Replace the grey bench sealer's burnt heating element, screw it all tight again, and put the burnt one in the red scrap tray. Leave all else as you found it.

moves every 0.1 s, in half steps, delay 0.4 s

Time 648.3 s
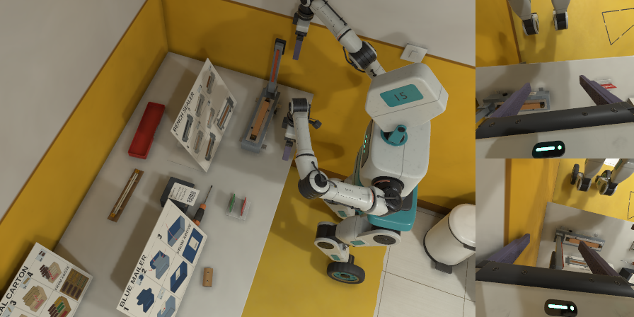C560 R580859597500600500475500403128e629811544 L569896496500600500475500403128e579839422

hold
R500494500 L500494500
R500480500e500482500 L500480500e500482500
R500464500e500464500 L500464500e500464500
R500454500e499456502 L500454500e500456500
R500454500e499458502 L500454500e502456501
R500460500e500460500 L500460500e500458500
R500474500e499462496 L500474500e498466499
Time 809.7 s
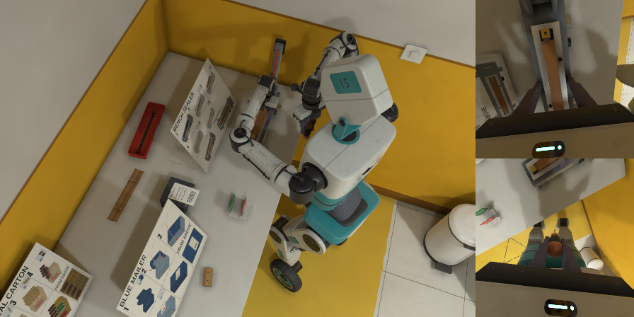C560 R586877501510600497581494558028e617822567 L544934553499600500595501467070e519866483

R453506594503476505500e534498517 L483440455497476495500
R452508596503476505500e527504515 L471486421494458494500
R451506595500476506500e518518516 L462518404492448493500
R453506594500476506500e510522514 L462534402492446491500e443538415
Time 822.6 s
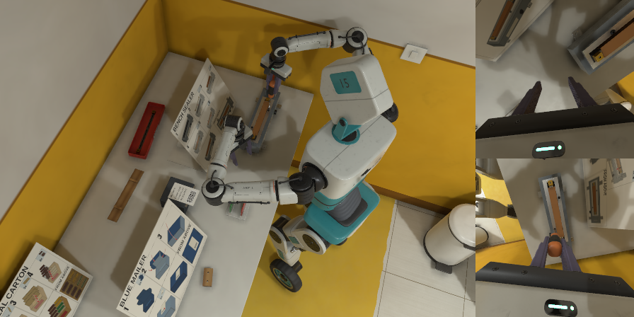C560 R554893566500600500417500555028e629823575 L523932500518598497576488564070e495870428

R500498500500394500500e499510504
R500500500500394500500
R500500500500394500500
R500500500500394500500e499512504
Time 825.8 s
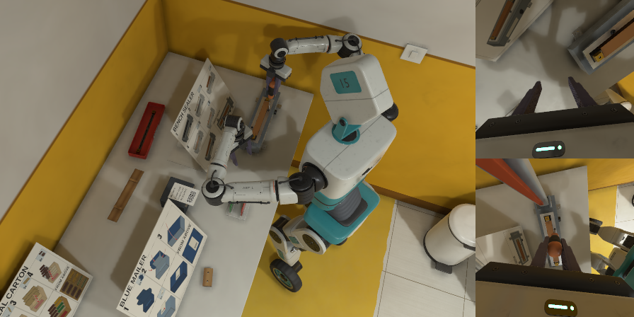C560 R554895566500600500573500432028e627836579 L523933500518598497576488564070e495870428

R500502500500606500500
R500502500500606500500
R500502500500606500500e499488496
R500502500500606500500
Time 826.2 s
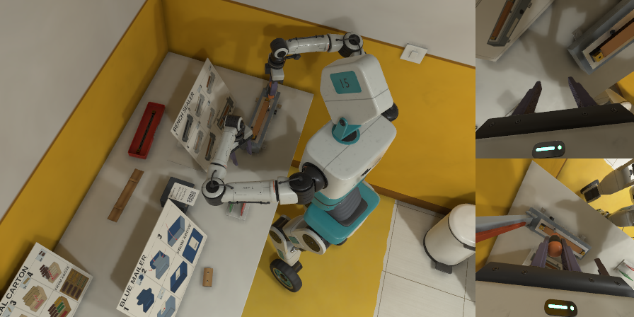C560 R554895566500600500501500400028e628834579 L523932500518598497576488564070e495870428

R500502500500606500500e502484494
R500502500500606500500
R500502500500606500500
R500502500500606500500e502484494
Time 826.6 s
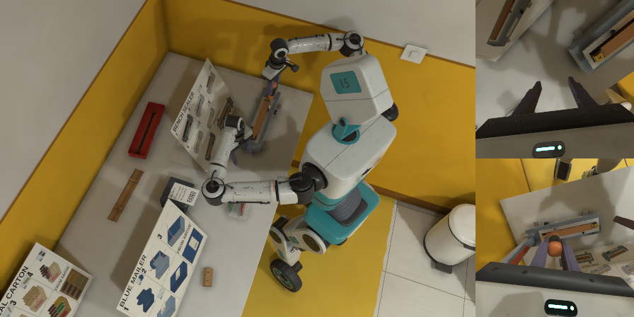C560 R554895565500600500428500430028e628831578 L523932500518598497576488564070e495870428

R500502500500606500500
R500502500500606500500e502482492
R500502500500600500500
R500502500500562500500
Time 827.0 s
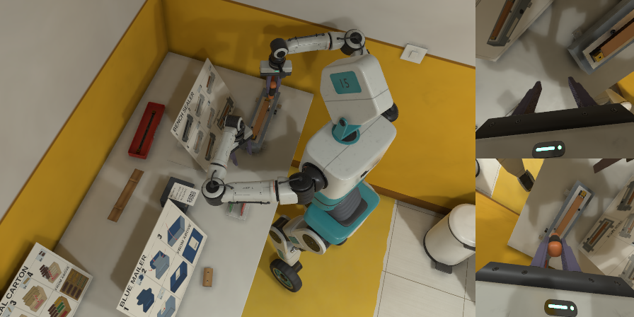C560 R554895565500600500400500504028e628828577 L523932500518598497576488564070e495870428

hold
R500502500500502500500
hold
hold
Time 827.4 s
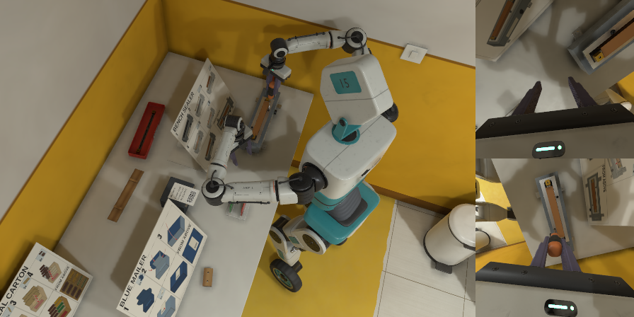C560 R554895566500600500426500567028e628824575 L523932500518598497576488564070e495870428

R500496500
R500490500500492500500
R500488500500454500500
R500494500500414500500e501508504
R500500500500396500500
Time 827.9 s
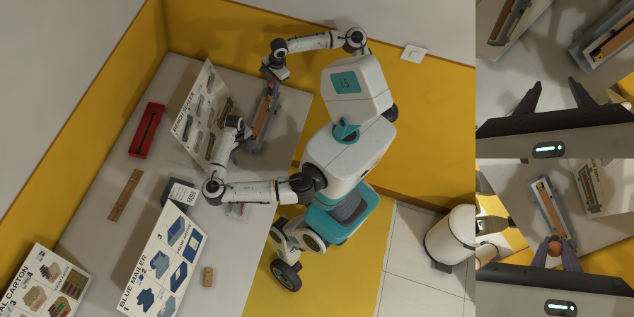C560 R554895566500600500440500580028e628824575 L523932500518598497576488564070e495870428

R500500500500394500500
R500500500500394500500e498514506
R500500500500394500500
R500498500501394498500
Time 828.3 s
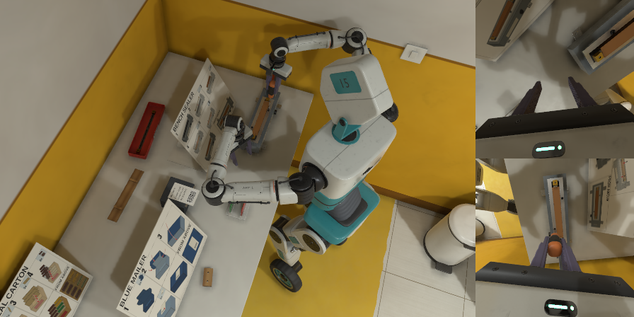C560 R554893566500600500411500546028e629825576 L523932500518598497576488564070e495870428

R500498500501394498500e497512503
R501500498500394500500
R500500500500394500500
R500500500500394500500e497514503
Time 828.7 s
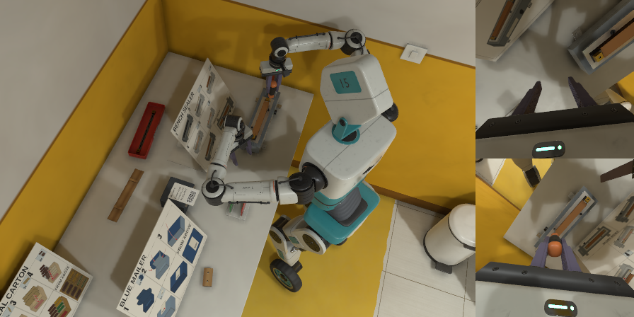C560 R554894565500600500405500468028e628828577 L523932500518598497576488564070e495870428

R500500500500394500500
R500500500500394500500e499508502
R500500500500394500500
R500500500500394500500
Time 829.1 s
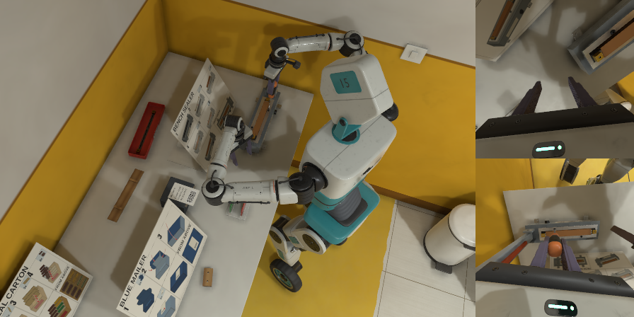C560 R554893565500600500458500409028e628832578 L523932500518598497576488564070e495870428

R500500500500394500500e497508501
R500500500500394500500
R500498500502394501500
R500500500502394501500e499508502
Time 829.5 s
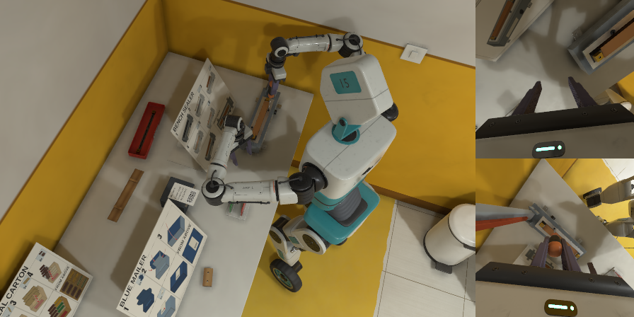C560 R554893565500600500536500407028e628834579 L523932500518598497576488564070e495870428

R500500500500394500500
R500500500500394500500
R500500500500394500500e497506501
R500500500500394500500
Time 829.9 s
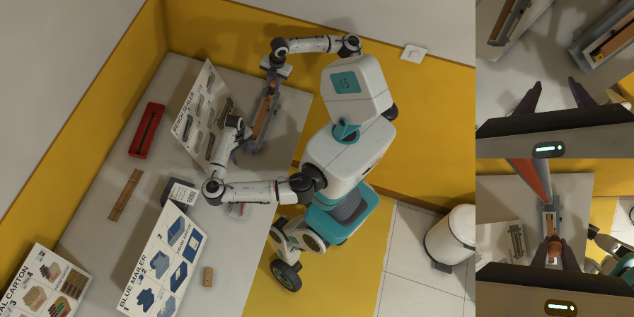C560 R554893566500600500592500462028e627837579 L523932500518598497576488564070e495870428

R500500500500402500500
R500506500500438500500
R500510500500486500500
R500508500500542500500e500498500
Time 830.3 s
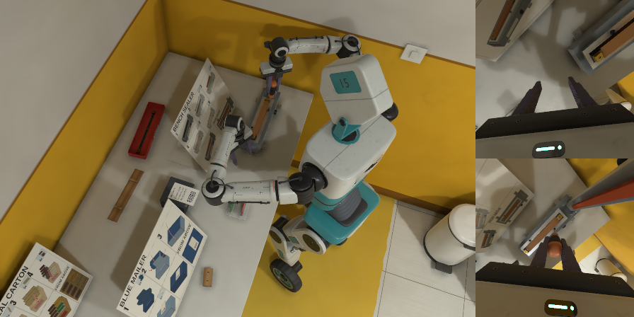C560 R554893566500600500592500540028e627839580 L523932500518598497576488564070e495870428

R500504500500584500500e501490498
R500502500500602500500
R500502500500606500500
R500502500500606500500e503490499
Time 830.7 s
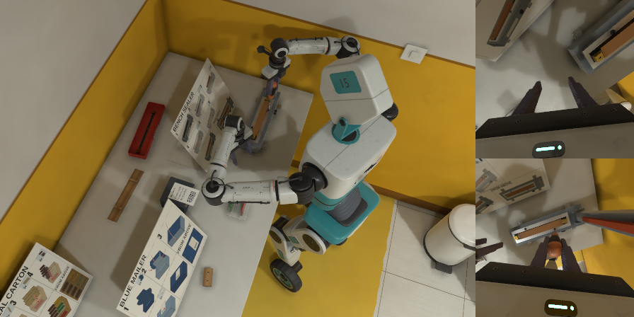C560 R554895566500600500575500566028e627841580 L523932500518598497576488564070e495870428

R500502500500606500500
R500502500500606500500
R500502500500606500500e501492498
R500502500500606500500
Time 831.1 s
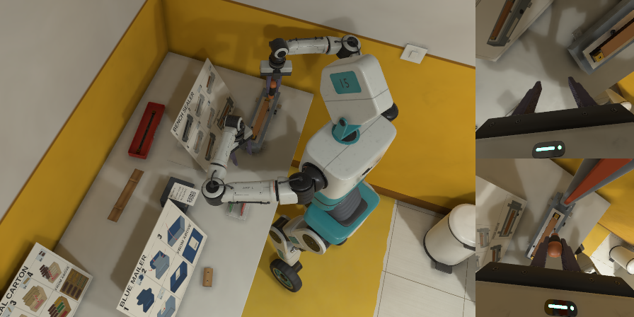C560 R554895566500600500600500496028e627839580 L523932500518598497576488564070e495870428

R500502500500606500500e503486497
R500502500500606500500
R500502500500606500500
R500502500500606500500e503488497
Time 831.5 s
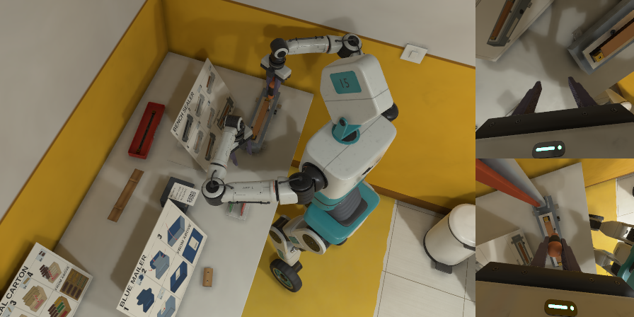C560 R554895566500600501573500432028e627837580 L523932500518598497576488564070e495870428

R500502500500608500500
R500502500500608500500
R500502500500606500500e501486496
R500502500500606500500
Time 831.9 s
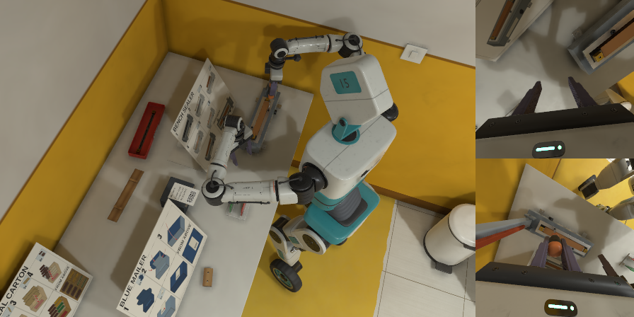C560 R554895566500600501501500400028e628835579 L523932500518598497576488564070e495870428

R500502500500606500500
R500502500500606500500e502484494
R500502500500606500500
R500502500500606500500
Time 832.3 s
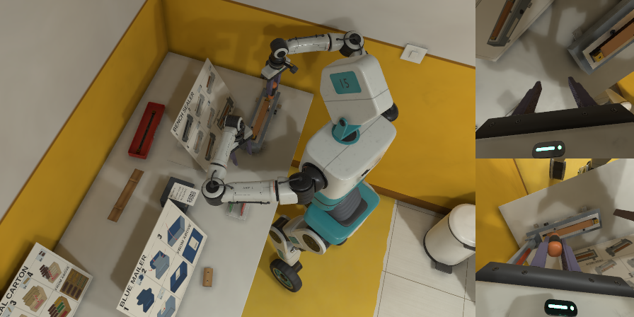C560 R554895566500600500422500438028e628832578 L523932500518598497576488564070e495870428

R500502500500606500500e502484494
R500502500500606500500
R500502500500598500500
R500502500500562500500
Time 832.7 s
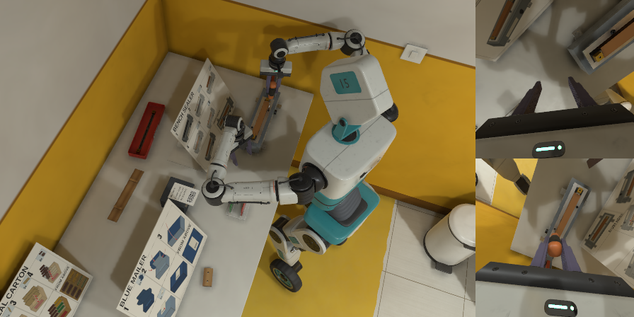C560 R554895565500600500401500514028e628828577 L523932500518598497576488564070e495870428

hold
hold
hold
R500496500
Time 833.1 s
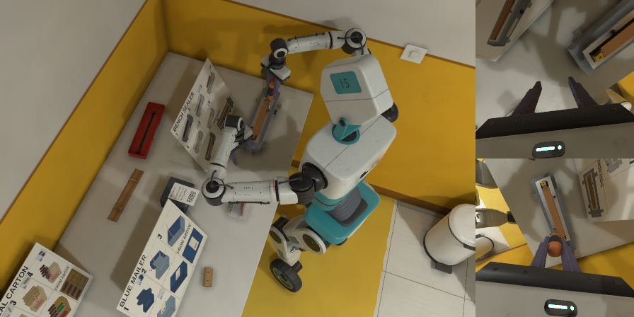C560 R554895566500600500436500577028e628826576 L523932500518598497576488564070e495870428

R500490500500492500500e501492496
R500490500500454500500e501496498
R500494500500414500500e501510504
R500498500500398500500
R500500500500394500500
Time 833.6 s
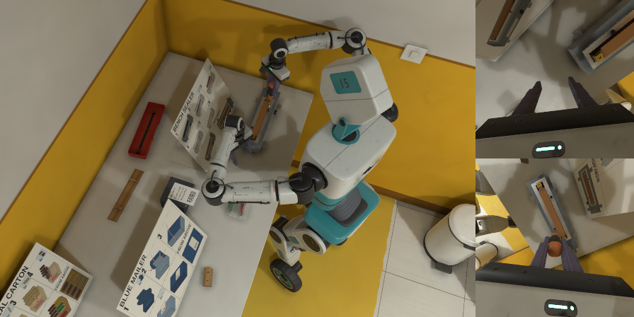C560 R554895565500600500439500580028e628825576 L523932500518598497576488564070e495870428

R500500500500394500500e498512506
R502500501501394498500
R500498500500394500500
R500500500498394499500e499514504
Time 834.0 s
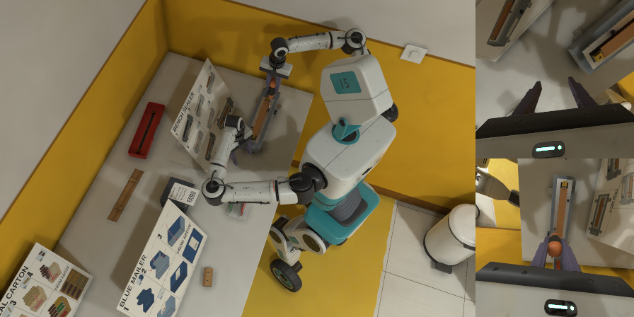C560 R554894565500600500404500528028e628827576 L523932500518598497576488564070e495870428

R500500500500394500500
R500500500500394500500
R500500500501394498500e497508501
R500500500500394500500
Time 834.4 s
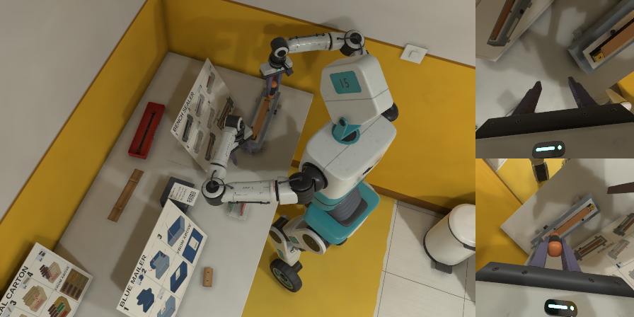C560 R554894565500600500413500450028e628830578 L523932500518598497576488564070e495870428

R500500500500394500500
R500500500500394500500
R500498500502394501500e499506502
R500500500500394500500
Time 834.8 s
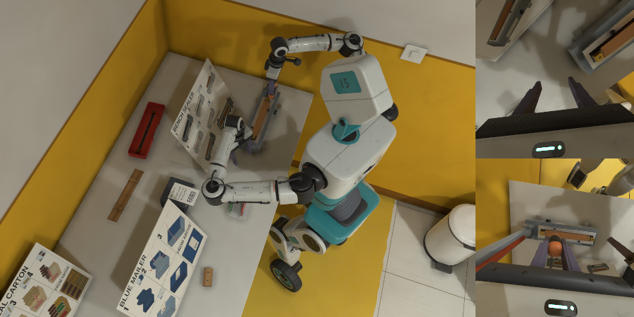C560 R554894566500600500476500403028e628833578 L523932500518598497576488564070e495870428

R500498500500394500500
R500500500500394500500e499508502
R500500500500394500500
R500500500500394500500
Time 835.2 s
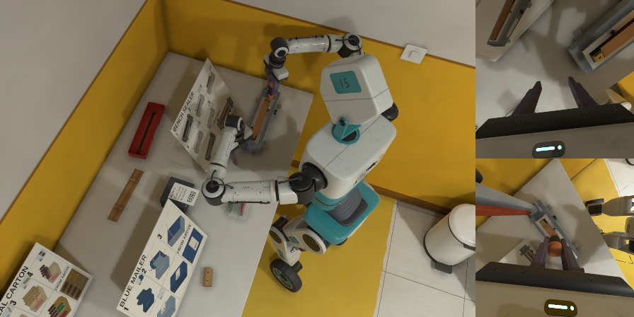C560 R554894565500600500545500411028e627836579 L523932500518598497576488564070e495870428

R500500500500394500500e502504501
R500500500500394500500
R500498500500394500500
R498500499500400500500
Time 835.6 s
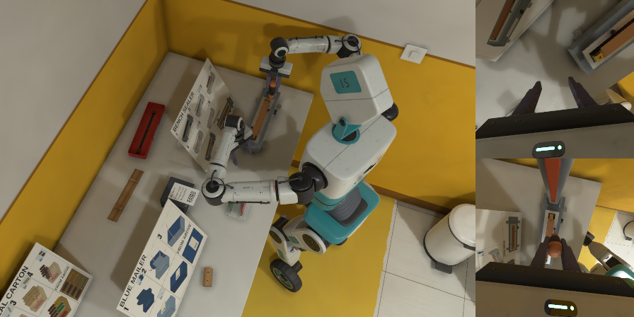C560 R554894566500600500598500481028e627838580 L523932500518598497576488564070e495870428

R500508500500438500500
R500512500500486500500
R500508500500542500500e502498501
R500504500498584499500e503488499
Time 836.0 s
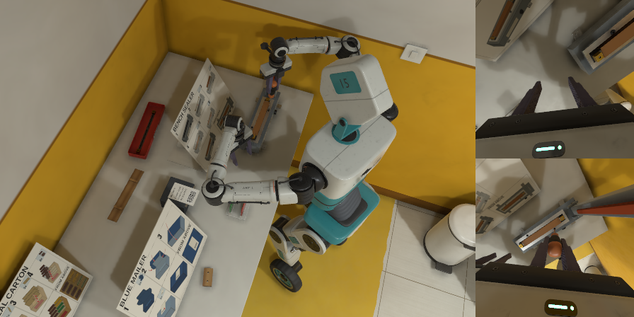C560 R554894566500600500582500557028e627840580 L523932500518598497576488564070e495870428

R500502500500602500500
R501502498500606500500
R500502500500606500500
R500502500498606499500e503490499
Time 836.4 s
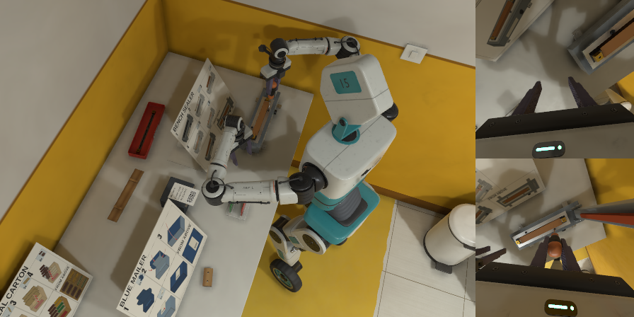C560 R554895566500600500585500553028e627841580 L523932500518598497576488564070e495870428

R500502500498608499500
R501502498500606500500
R501502498500606500500e503492499
R500502500500606500500
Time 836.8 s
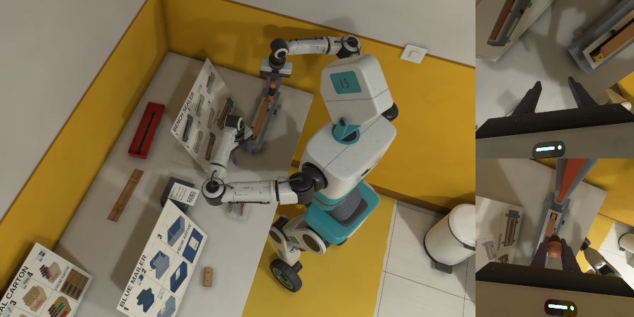C560 R554895566500600501599500486028e627839580 L523932500518598497576488564070e495870428

R500502500498606499500e505486497
R500502500500606500500
R501502498500606500500
R500502500500606500500
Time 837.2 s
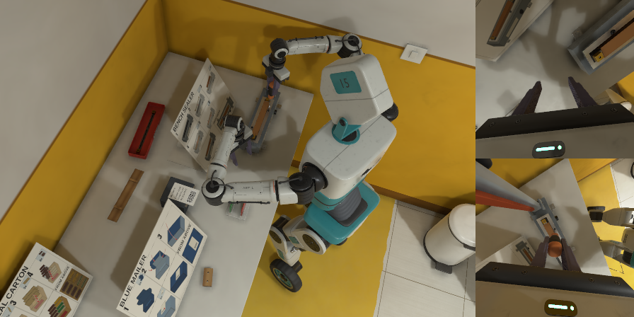C560 R554895566500600501549500413028e627837580 L523932500518598497576488564070e495870428

R500502500498606499500e501488496
R500502500500606500500
R500502500500606500500
R500502500500606500500e501486496
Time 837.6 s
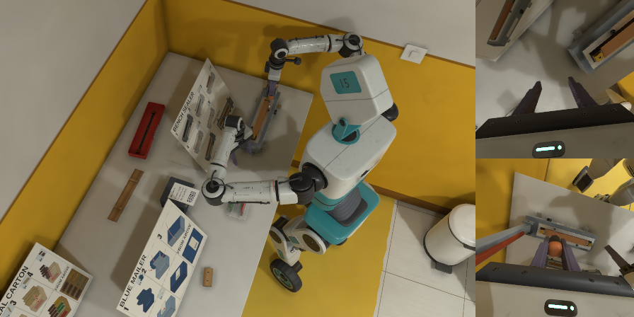C560 R554895565500600501481501402028e628834579 L523932500518598497576488564070e495870428

R500502500500606500500
R500502500500606500500
R500502500500606500500e502486494
R500502500500606500500
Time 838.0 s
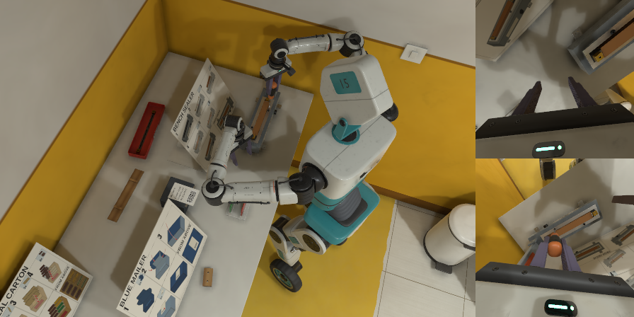C560 R554895565500600500411500455028e628832578 L523932500518598497576488564070e495870428

R500502500500606500500
R500502500500600500500e502484494
R500502500500562500500
R500502500500522500500
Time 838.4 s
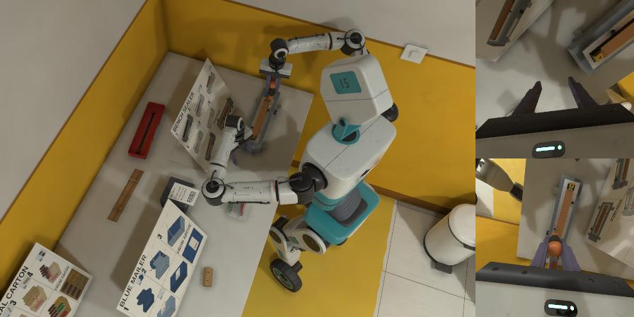C560 R554895565500600500406500533028e628829577 L523932500518598497576488564070e495870428

hold
hold
R500496500
R500490500500490500500
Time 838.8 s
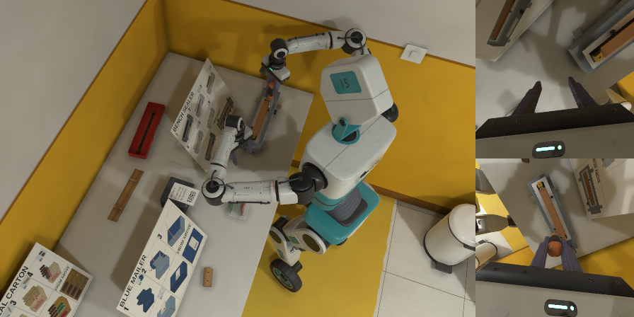C560 R554895565500600500439500579028e628826576 L523932500518598497576488564070e495870428

R500488500500454500500
R500494500500414500500
R499500502500396500500e498514506
R500500500498394499500
R500498500500396500500
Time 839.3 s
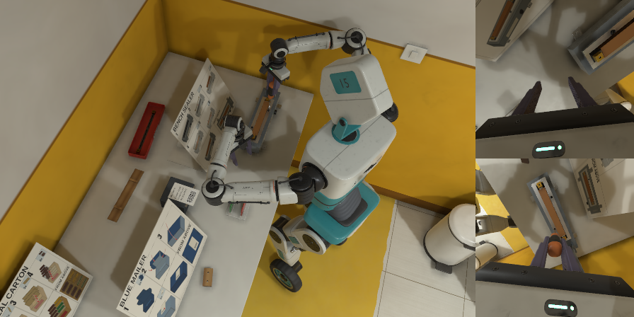C560 R554894565500600500438500578028e628825576 L523932500518598497576488564070e495870428

R500500500500394500500e499510504
R502500501501394498500
R500500500501394498500
R500500500500394500500e497514503
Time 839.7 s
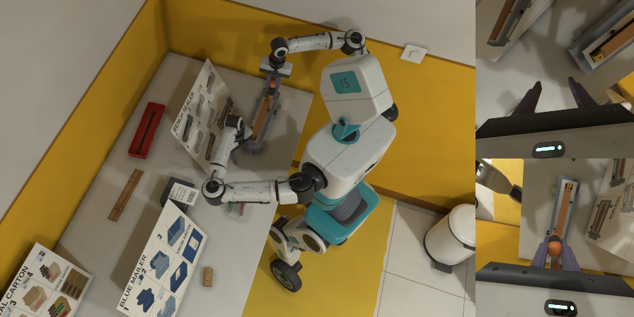C560 R554894565500600500404500528028e628829577 L523932500518598497576488564070e495870428

R500500500500394500500
R500500500500394500500e501510503
R500500500500394500500
R500498500500394500500
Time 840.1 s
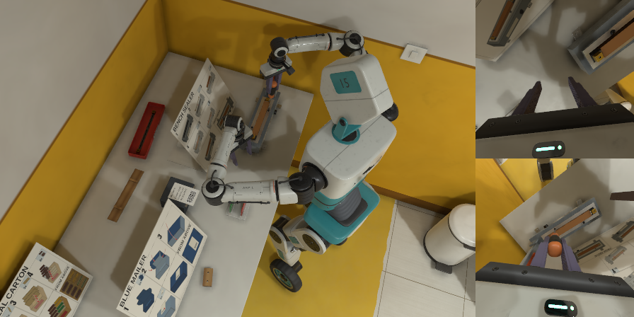C560 R554894565501600500419500441028e628832578 L523932500518598497576488564070e495870428

R500500500500394500500e499506502
R500500500500394500500
R500498500500394500500
R500500500500394500500
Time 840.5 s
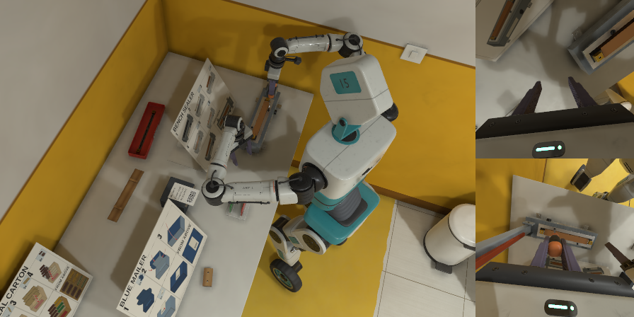C560 R554894566500600500486500401028e628834579 L523932500518598497576488564070e495870428

R500500500500394500500e497508501
R500500500500394500500
R500500500500394500500
R500500500500394500500e497508501
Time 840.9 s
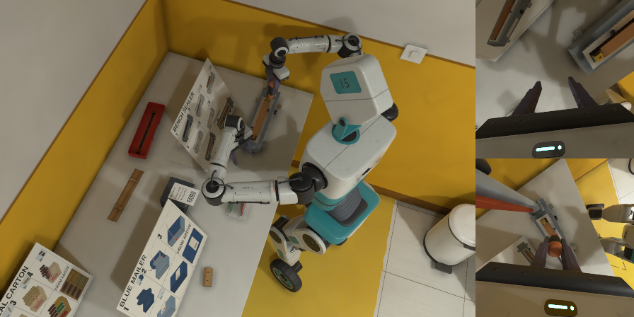C560 R554894565500600500554500416028e627837579 L523932500518598497576488564070e495870428

R500500500500394500500
R500500500500392500500e500502500
R500500500500400500500
R500504500499438502500
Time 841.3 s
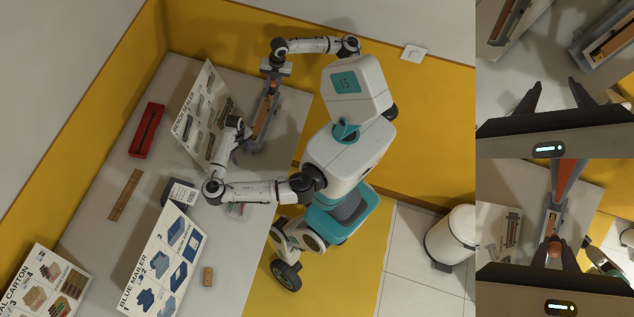C560 R554894566500600500600500491028e627839580 L523932500518598497576488564070e495870428

R500512500499486502500
R500510500500542500500
R500504500500584500500e498496499
R500502500500602500500
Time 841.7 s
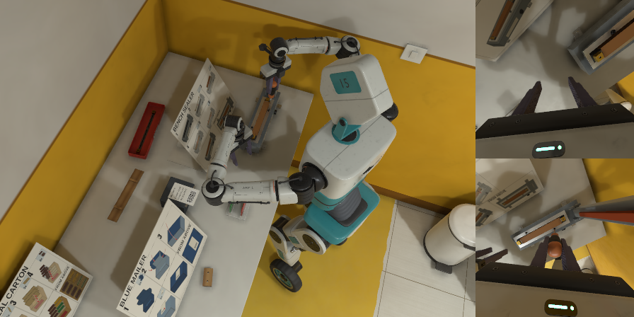C560 R554894566500600500577499564028e626840580 L523933500518598497576488564070e495870428

R500502500498606499500e501490498
R500502500498606499500
R501502498500606500500
R501502498500606500500e501490498
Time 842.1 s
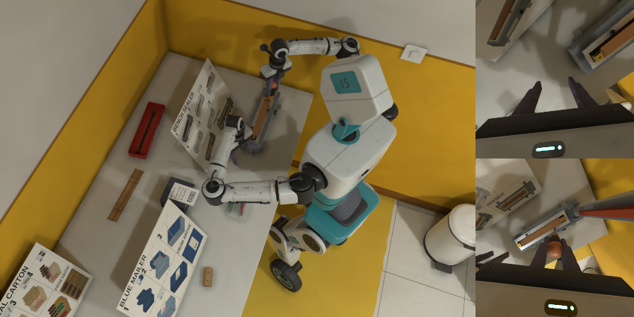C560 R554895566500600501589500545028e627841580 L523932500518598497576488564070e495870428

R500502500498606499500
R500502500498608499500
R500502500500600500500e501490498
R500502500500564500500
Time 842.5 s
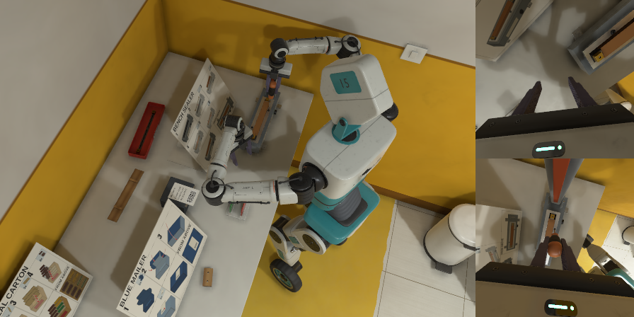C560 R554895566500600501594500467028e627839580 L523932500518598497576488564070e495870428

R500502500500526500500
hold
hold
R500502500500532500500
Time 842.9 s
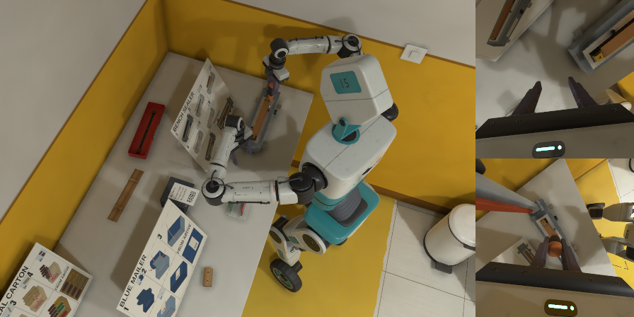C560 R554895566500600500552500415028e627837580 L523932500518598497576488564070e495870428

R500502500500560500500
R500502500498572499500
R500502500498570499500e499492497
R500502500500546500500
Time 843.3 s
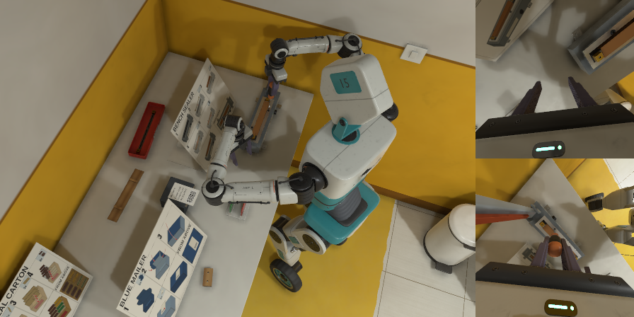C560 R554895566500600501536500407028e627837580 L523932500518598497576488564070e495870428

hold
hold
hold
R499500502498488499500
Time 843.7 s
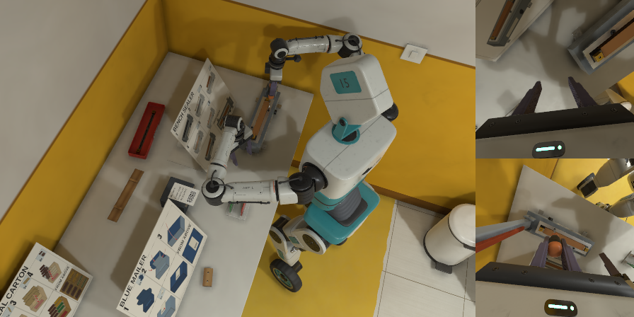C560 R554895565500600500492500400028e628836579 L523932500518598497576488564070e495870428

R499496502498474499500
R500486500500478500500
R501474498
R501468498
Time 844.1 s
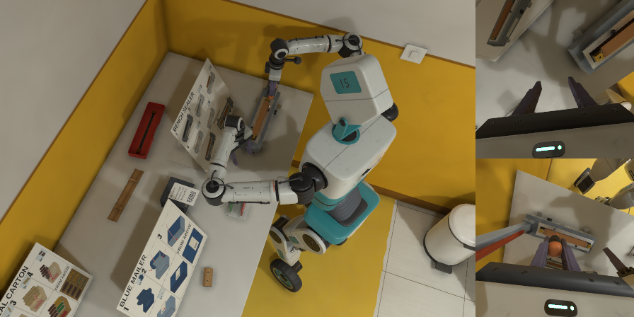C560 R554895565500600501486501401028e628835579 L523932500518598497576488564070e495870428

R499472497500492500500
R487482488500454500500e487488489
R479492474500414500500
R474498469500396500500
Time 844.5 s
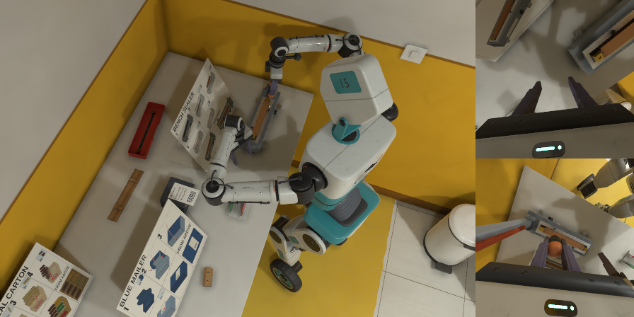C560 R554893566500600500498500400028e627835579 L523932500518598497576488564070e495870428

R474502469500394500500
R474502469500394500500e471504485
R474500469502392501500e471504485
R474498469501392503500e471506485
